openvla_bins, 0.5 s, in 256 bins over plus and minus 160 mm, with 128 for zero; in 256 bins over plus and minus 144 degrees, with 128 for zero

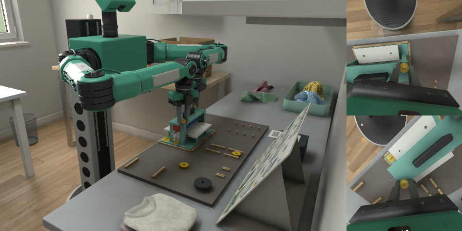R 39 16 1112, -2 93 37, 88 -16 45, 23. L 98 -49 1286, -1 93 37, 73 -25 64, 23. Base. Camera 546, 1 -93 -36

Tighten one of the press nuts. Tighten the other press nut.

127 128 128 127 168 143 0 129 128 128 127 168 144 0 128 128 128
